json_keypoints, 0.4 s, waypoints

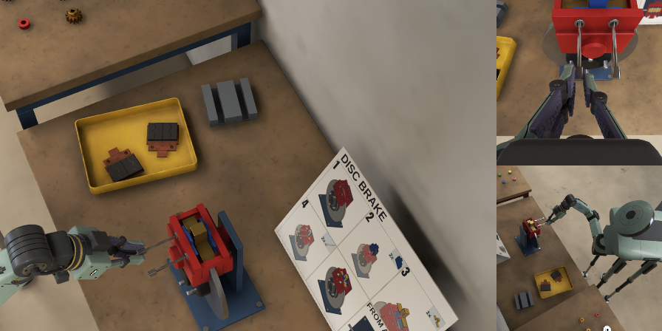R 623 -202 264, 60 34 -72, 49 -87 0, 11. Base. Camera 857 -844 1722, -2 51 -86, 100 6 2
{"arm": {"points": [550.5, -243.1, 350.4, 615.1, -188.5, 263.8, 630.4, -215.4, 263.8]}, "base": [0.0, 0.0, 0.000]}

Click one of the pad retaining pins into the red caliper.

{"arm": {"points": [566.0, -235.7, 370.4, 623.9, -189.9, 275.2, 634.1, -207.3, 275.2]}}
